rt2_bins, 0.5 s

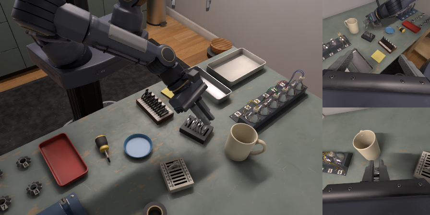R 664 -55 116, 75 17 -64, 7 -98 -17, 11. L 370 200 283, 51 -67 -54, -81 -59 -2, 110. Camera 873 -530 666, -44 54 -72, 73 68 5

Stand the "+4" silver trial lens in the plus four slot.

0 136 56 138 106 129 61 255 128 128 128 128 128 128 0
